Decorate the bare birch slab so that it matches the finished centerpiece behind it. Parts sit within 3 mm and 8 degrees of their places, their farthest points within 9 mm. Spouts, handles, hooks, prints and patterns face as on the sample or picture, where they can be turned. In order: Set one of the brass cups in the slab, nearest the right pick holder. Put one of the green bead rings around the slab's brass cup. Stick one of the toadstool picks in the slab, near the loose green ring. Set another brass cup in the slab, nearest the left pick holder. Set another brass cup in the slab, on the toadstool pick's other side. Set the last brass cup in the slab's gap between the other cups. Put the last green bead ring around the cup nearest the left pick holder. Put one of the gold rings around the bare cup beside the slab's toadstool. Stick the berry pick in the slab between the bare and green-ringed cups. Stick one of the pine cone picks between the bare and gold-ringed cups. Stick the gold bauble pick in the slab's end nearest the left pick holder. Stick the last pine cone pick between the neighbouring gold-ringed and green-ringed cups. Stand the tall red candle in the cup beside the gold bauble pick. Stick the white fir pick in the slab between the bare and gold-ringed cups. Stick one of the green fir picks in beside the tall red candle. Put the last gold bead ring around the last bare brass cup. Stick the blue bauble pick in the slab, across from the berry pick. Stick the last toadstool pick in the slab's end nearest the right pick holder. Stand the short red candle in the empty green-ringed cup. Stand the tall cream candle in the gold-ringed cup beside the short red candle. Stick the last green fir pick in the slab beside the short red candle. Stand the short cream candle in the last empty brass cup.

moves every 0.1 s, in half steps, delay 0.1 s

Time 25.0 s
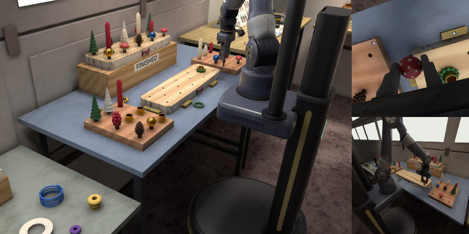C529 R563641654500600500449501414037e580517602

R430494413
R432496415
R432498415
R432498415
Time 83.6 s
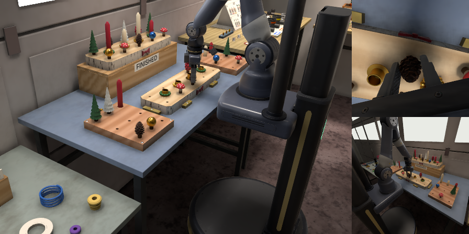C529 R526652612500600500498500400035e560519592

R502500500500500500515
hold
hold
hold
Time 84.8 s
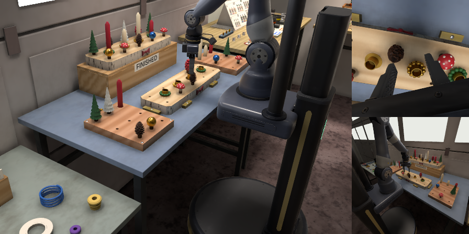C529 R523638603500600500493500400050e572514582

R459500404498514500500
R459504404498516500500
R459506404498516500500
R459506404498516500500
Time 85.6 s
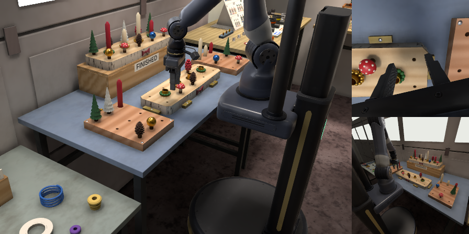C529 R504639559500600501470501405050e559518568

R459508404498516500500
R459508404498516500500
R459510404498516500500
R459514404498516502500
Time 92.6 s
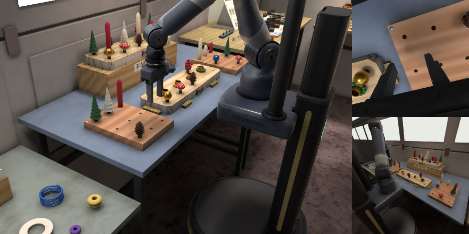C529 R487638532500600500448500414049e547524557

R469502404
R467506404
R470514412
R475522429
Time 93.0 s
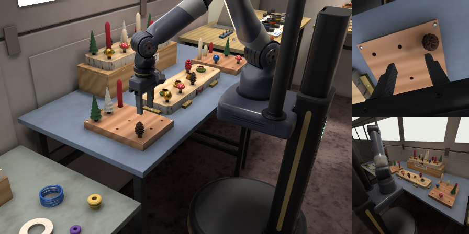C529 R480639510500600500448500414049e541531546

R484538453
R493556480
R500560498
R502548502
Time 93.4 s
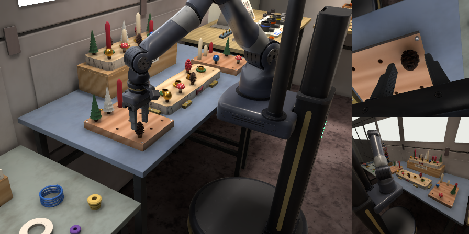C529 R477649502500600500448500414049e535540539

R502528502
R502510502
hold
hold
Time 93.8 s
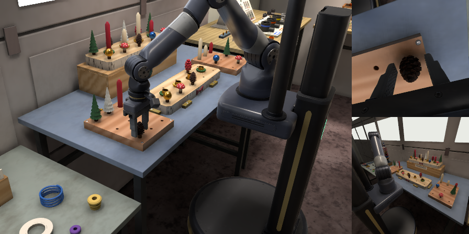C529 R477655502500600500448500414049e533543537

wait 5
R502498502500500500496
hold
hold
R502498500500500500496
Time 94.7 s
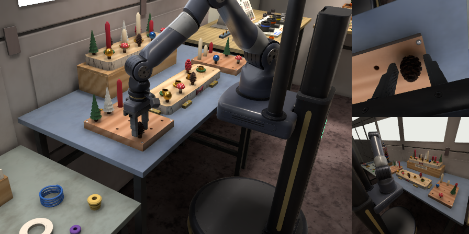C529 R477654502500600500448500414045e533543537

hold
R502498500500500500496
hold
R502498502500500500496
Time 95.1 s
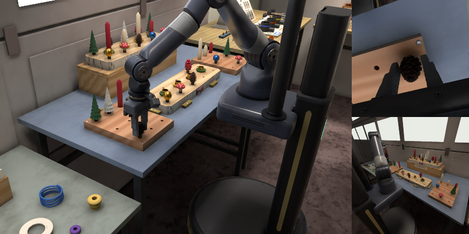C529 R477654502500600500448500414037e533543537

hold
R500498502500500500496
hold
hold
R502488500
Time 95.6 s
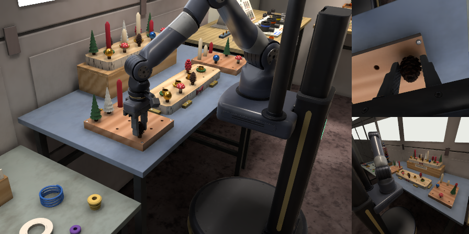C529 R477654502500600500448500414035e533543537

R502466500
R504452510
R507450526
R512456553
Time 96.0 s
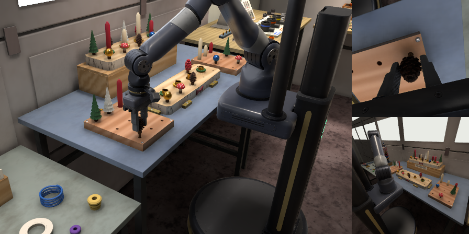C529 R477648502500600500448500414035e535540539

R516464581
R519474599
R519480605500498500500
R521484607
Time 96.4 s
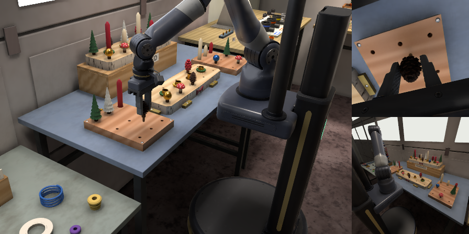C529 R480641518500600500448500414035e540531549

R521488607500500500500
R521490607
R521490609
R521490609
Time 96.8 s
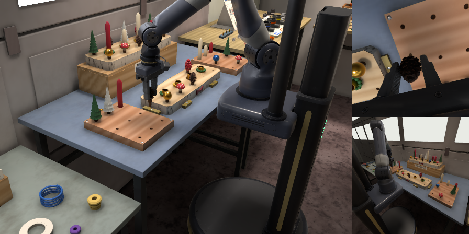C529 R484638541500600499449499414035e545525560

R521492609
R521494609
R521494609
R521498607
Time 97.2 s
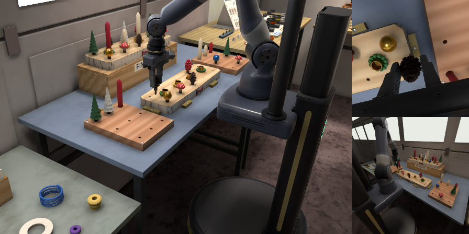C529 R488637565500600499449499414035e550521570

R521502609
R519510605
R519520599
R514528577
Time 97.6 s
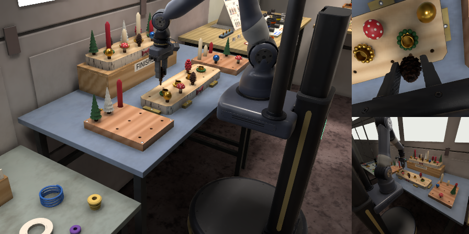C529 R492638591500600499449499414035e551521582

R510534549
R505530522
R504514508
hold
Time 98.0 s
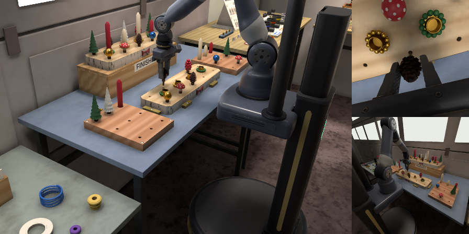C529 R494644600500600499449500414035e548523585

hold
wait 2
R500500500
R500500498
hold
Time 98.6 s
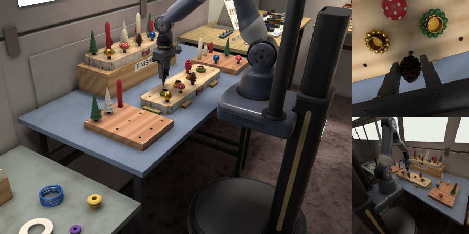C529 R494645600500600500449500414035e548523585

hold
hold
R502510500
R502520500
R502524500
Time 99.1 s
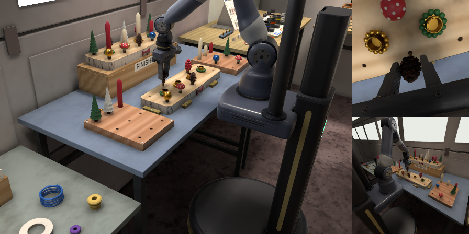C529 R494646600500600500449500414035e547524585

R502522502
R502522500
R502518500
R502510500
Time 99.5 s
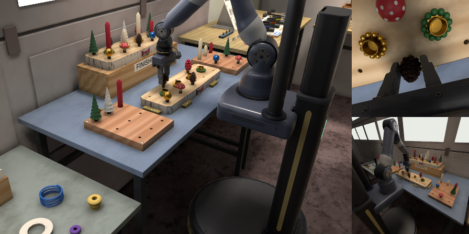C529 R494651600500600500449500414035e544526586

hold
hold
R502500502500500500515
hold
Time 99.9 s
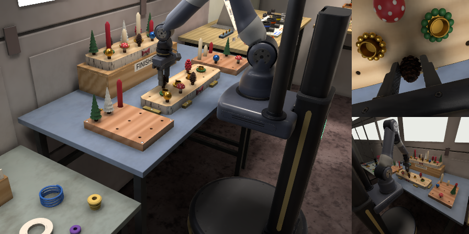C529 R494652600500600500449500414035e543526587

hold
hold
hold
hold
R500486500
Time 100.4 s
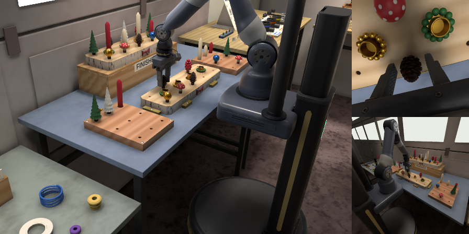C529 R494652600500600500449500414050e543526587

R500464500
R498446496
R492436490
R477438477
